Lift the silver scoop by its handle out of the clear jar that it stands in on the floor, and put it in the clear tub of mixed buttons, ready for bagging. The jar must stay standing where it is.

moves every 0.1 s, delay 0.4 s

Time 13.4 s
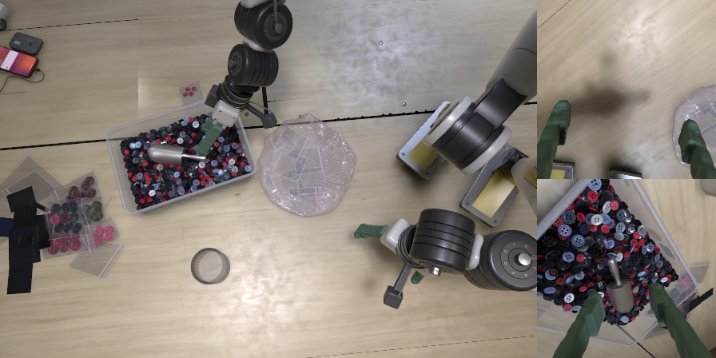C575 R463712334452584474486464408066e501588405 L561700266500600500423500564124e648626254

hold
hold
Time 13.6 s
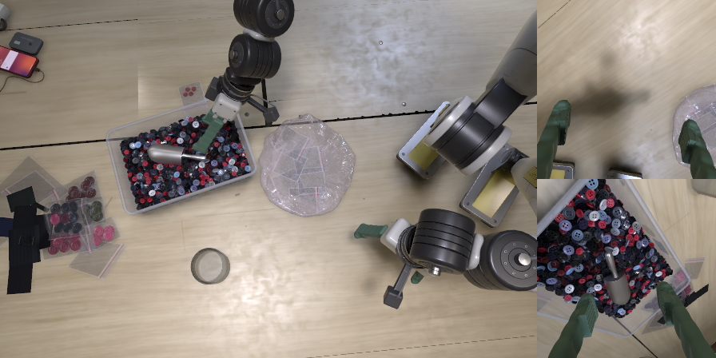C575 R463709334452584474486464408070e500586405 L561700266500600500423500564124e648626254

hold
hold
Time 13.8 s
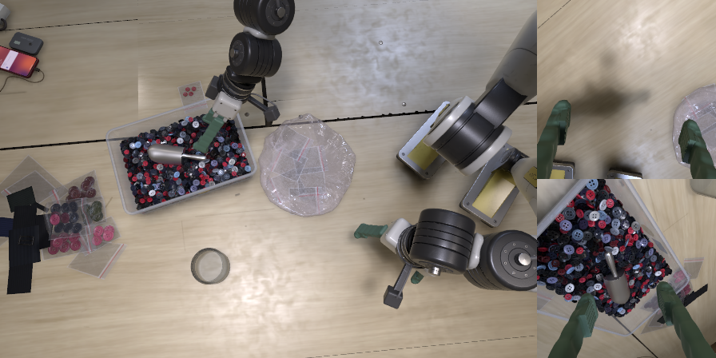C575 R464709334452584474486464408070e499585406 L561700266500600500423500564124e648626254

hold
hold
